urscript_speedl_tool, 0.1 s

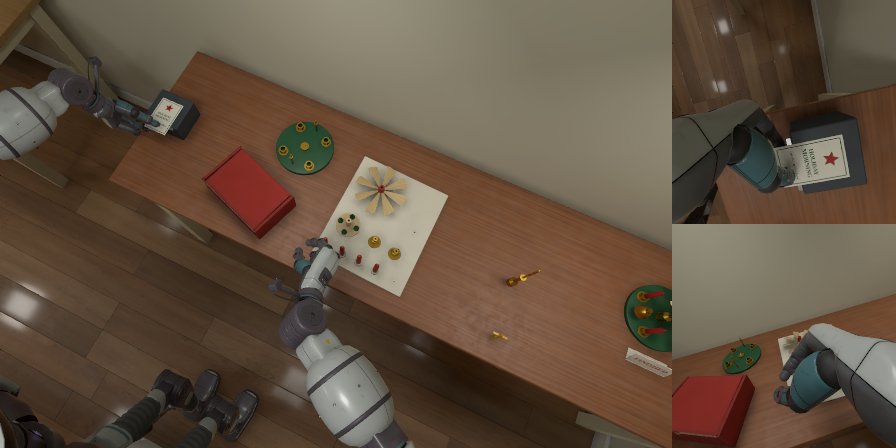R -80 1071 261, -42 73 55, 80 0 60, 3, tips 22 41 153, 24 75 155, 9 55 93. L -581 1180 685, 82 56 -7, 56 -83 -5, 13, tips 21 -35 154, 23 -81 155, 9 -55 93. Base. Camera 2057, 0 96 29, 100 0 0

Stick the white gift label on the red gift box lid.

speedl(in_tool([0.000, 0.000, 0.000, 0.00, 0.00, 0.00]), a=5) # right
rq_move(247) # right
set_thumb([0.000, 0.000, 0.000]) # right
set_index([0.000, 0.000, 0.000]) # right
set_middle([0.000, 0.000, 0.000]) # right
speedl(in_tool([0.000, 0.000, 0.000, 0.00, 0.00, 0.00]), a=5) # left
rq_move(237) # left
set_thumb([0.001, -0.049, 0.000]) # left
set_index([0.004, 0.052, -0.002]) # left
set_middle([0.000, 0.000, 0.000]) # left
set_base([0.000, 0.000, 0.00])
